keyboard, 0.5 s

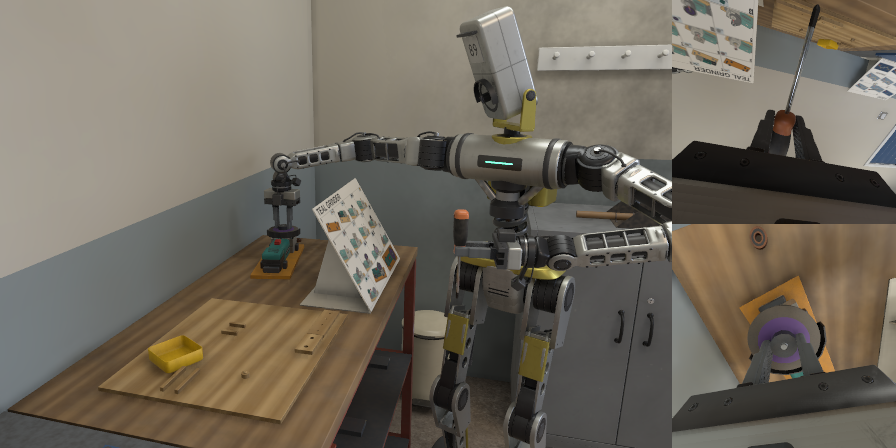R -182 483 1721, 0 100 0, 95 0 -30, 33. L 266 369 1105, -99 0 16, -16 1 -99, 26. Base. Camera 584, 0 27 96, 100 1 0

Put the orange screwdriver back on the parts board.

R> s1 z17 L> x26
